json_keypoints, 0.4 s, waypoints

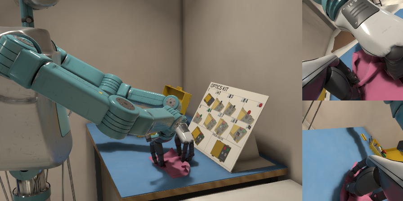R 463 16 15, 9 2 -100, -20 98 0, 7, tips 15 36 125, 21 70 125, 4 47 125. L 561 21 15, 0 0 -100, -32 95 0, 6, tips 15 -24 124, 21 -42 122, 4 -47 124. Base. Camera 249 -1112 480, 16 97 -19, 98 -17 -3
{"right": {"points": [452.4, 14.3, 134.8, 465.5, 2.9, 15.3, 460.1, 29.6, 15.3], "thumb": [15.3, 36.2, 124.6], "index": [21.3, 70.1, 125.1], "middle": [4.3, 46.7, 125.1]}, "left": {"points": [561.7, 20.9, 134.9, 557.2, 33.5, 15.0, 565.4, 9.3, 14.8], "thumb": [14.8, -23.7, 124.1], "index": [20.7, -41.6, 122.4], "middle": [4.3, -46.9, 124.3]}, "base": [0.0, 0.0, 0.000]}

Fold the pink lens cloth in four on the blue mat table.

{"right": {"points": [452.7, 13.7, 128.8, 464.9, 5.3, 9.3, 460.8, 25.3, 9.2], "thumb": [18.3, 63.2, 112.6], "index": [20.3, 53.1, 120.1], "middle": [5.3, 37.7, 120.1]}, "left": {"points": [561.8, 21.5, 130.1, 558.3, 30.3, 10.1, 564.7, 11.3, 10.2], "thumb": [18.0, -53.5, 115.5], "index": [18.1, -30.3, 116.3], "middle": [5.3, -38.9, 120.3]}, "base": [0.0, 0.2, 0.000]}
